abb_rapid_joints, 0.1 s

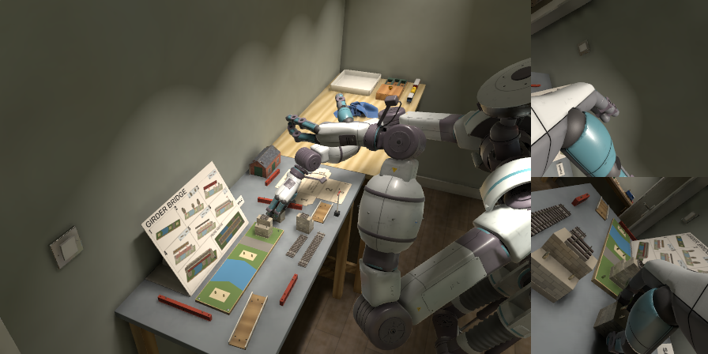R joints 90 46 -80 94 77 -35 -29, 811 -114 884, 34 2 -94, 35 93 15, 33, tips 22 31 153, 30 83 154, 6 85 154. L joints 77 33 -2 135 46 -90 133, 636 188 1489, 56 -82 11, -80 -51 31, 119, tips 21 14 152, 30 -130 154, 6 -130 154. Torso joints 475. Camera 504 1187 1939, 22 -81 -55, -97 -25 -2
T_ROB_R: MoveAbsJ [89.6,46.0,-79.9,93.9,76.5,-35.4,-29.1], vmax, fine, tool0;
T_ROB_R: g_MoveTo 32.7;
T_ROB_R: Set_thumb [21.6,30.6,153.1];
T_ROB_R: Set_index [30.1,83.0,154.2];
T_ROB_R: Set_middle [5.7,84.5,154.0];
T_ROB_L: MoveAbsJ [77.4,33.5,-2.1,135.5,46.1,-90.3,132.5], vmax, fine, tool0;
T_ROB_L: g_MoveTo 119.0;
T_ROB_L: Set_thumb [21.4,13.5,151.9];
T_ROB_L: Set_index [29.9,-129.6,153.6];
T_ROB_L: Set_middle [5.8,-130.1,154.5];
Set_torso [475.1];

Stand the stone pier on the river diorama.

T_ROB_R: MoveAbsJ [89.7,46.1,-79.8,93.9,76.5,-35.5,-29.0], vmax, fine, tool0;
T_ROB_R: g_MoveTo 16.8;
T_ROB_R: Set_thumb [22.3,46.7,149.5];
T_ROB_R: Set_index [29.6,74.3,152.1];
T_ROB_R: Set_middle [5.7,79.8,152.6];
T_ROB_L: Set_thumb [21.3,13.5,151.9];
